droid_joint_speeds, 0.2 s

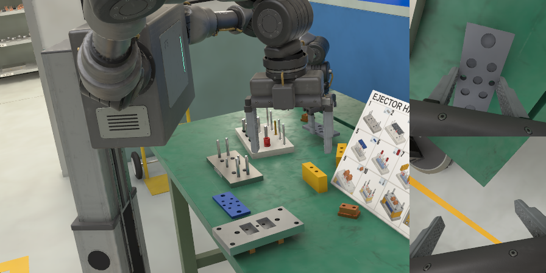R joints 149 51 -136 123 -76 30 -111, 411 -389 1222, 0 0 -100, 99 -13 0, 110. L joints 83 61 -119 70 -56 7 47, 476 594 871, 0 1 -100, 83 56 1, 58. Torso joints 838. Base. Camera 447 -1218 1568, -20 91 -36, 98 17 -11

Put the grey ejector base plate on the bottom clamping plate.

[0.01, -0.01, 0.01, 0.01, 0.00, 0.01, 0.02, 0.00, 0.14, 0.16, 0.19, 0.95, -0.24, -0.46, 0.49, 0.55, -0.002, 0.000, 0.000, 0.00]
